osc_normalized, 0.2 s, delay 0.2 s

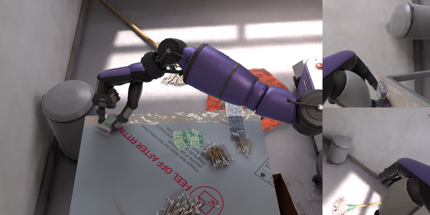R 760 -380 845, 0 0 -100, 100 0 0, 168, tips 26 -19 216, 37 182 218, 7 183 219, -22 184 213, -49 181 180. L 1226 442 623, 39 63 -67, -85 52 -1, 16, tips 26 -51 217, 27 -110 219, 11 -76 124, -17 -71 110, -37 -69 99. Camera 966 1268 1665, 6 -64 -77, -100 0 -7

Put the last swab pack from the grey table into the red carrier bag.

[0.000, 0.000, 0.000, 0.000, 0.000, 0.000, -1.00, 0.000, 0.000, 0.000, 0.000, 0.000, 0.000, 0.000, 0.000, 0.000, 0.000, 0.000, 0.000, 0.000, 0.000, 0.000, -0.044, -0.001, 0.112, 0.000, 0.000, 0.000, 0.83, 0.000, 0.000, 0.000, 0.000, 0.000, 0.000, 0.000, 0.000, 0.000, 0.000, 0.000, 0.000, 0.000, 0.000, 0.000]
